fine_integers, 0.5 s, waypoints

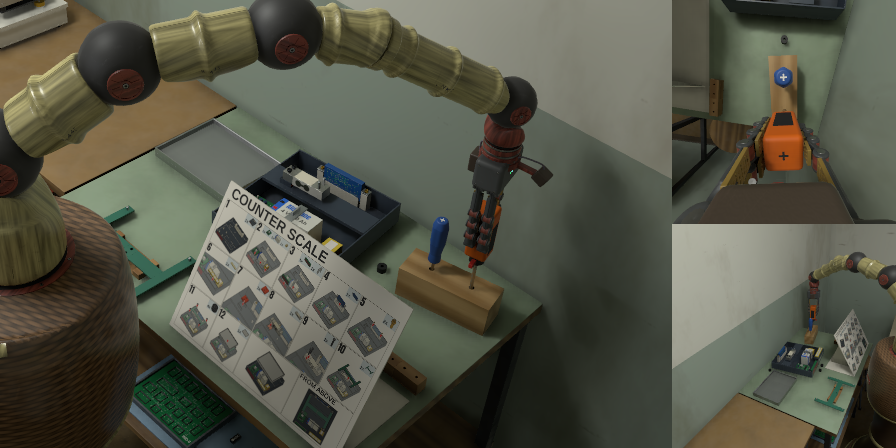R 510 -642 213, 0 -2 -100, 98 -17 1, 41. Base. Camera -845 -790 1367, 72 22 -66, 36 -93 8
50953,-64186,21311,23952,20110,-106,4114,0,0,0

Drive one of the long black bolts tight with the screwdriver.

51484,-62793,32923,23979,20130,-75,2963,-8,-1,0
